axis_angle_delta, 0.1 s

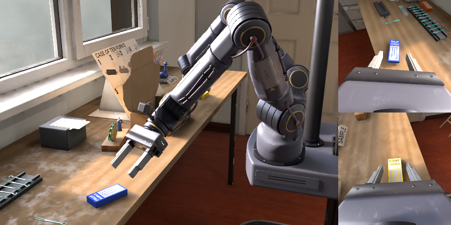R 484 -407 44, -6 -76 -64, -100 8 0, 66. L 421 521 70, 37 73 -58, 89 -45 0, 66. Base. Camera -42 1397 553, 34 -89 -32, -94 -35 -1

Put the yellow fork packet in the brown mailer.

right position: -0.2 -2.3 -1.9; rotation: -0.44 0.90 0.00 0.1; gripper: 3.5
base: 0.0 0.0 0.0
